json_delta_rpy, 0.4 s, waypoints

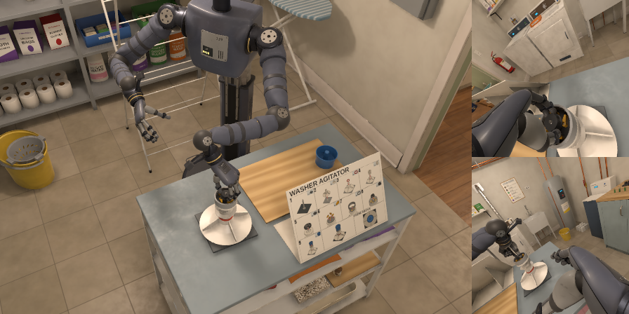R 504 -34 289, -12 88 -47, 99 13 0, 96, tips 15 -12 123, 21 106 124, 4 106 125, -13 107 122, -28 104 102. L 633 302 208, 1 0 -100, -18 -98 0, 30, tips 15 -26 124, 24 -70 126, 6 -72 126, -10 -40 65, -22 -39 59. Base. Camera 1506 731 1455, -62 -28 -73, -43 90 2

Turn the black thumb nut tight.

{"right": {"position": {"x": -0.7, "y": 0.0, "z": 0.4}, "rotation": {"roll": 0.0, "pitch": 0.0, "yaw": -0.5}}, "left": {"position": {"x": -2.6, "y": -0.7, "z": -1.3}, "rotation": {"roll": 0.3, "pitch": 1.0, "yaw": -4.2}, "grip": 0.13, "thumb": {"thumb_x": 2.9, "thumb_y": -33.9, "thumb_z": -14.1}, "index": {"index_x": -3.3, "index_y": 18.7, "index_z": -6.4}, "middle": {"middle_x": -0.5, "middle_y": 20.9, "middle_z": -8.2}, "ring": {"ring_x": 0.0, "ring_y": -0.3, "ring_z": -4.3}, "little": {"little_x": 1.0, "little_y": 0.0, "little_z": -3.0}}}
